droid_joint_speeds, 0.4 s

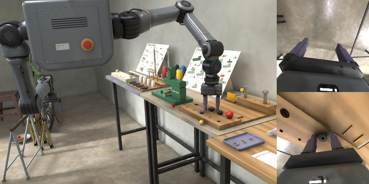R joints 113 60 108 113 51 -3 -48, -33 -612 840, 0 0 -100, -53 -85 0, 46. L joints 7 0 -4 95 3 -101 2, 469 221 759, 0 0 -100, 0 100 0, 94. Torso joints 418. Base. Camera -1126 -71 1268, 95 -16 -26, -19 -98 -7

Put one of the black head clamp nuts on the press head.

[0.00, 0.00, 0.00, 0.00, 0.00, 0.00, 0.00, 0.94, 0.00, 0.00, 0.00, 0.00, 0.00, 0.00, 0.00, 0.00, 0.000, 0.000, 0.000, 0.000]
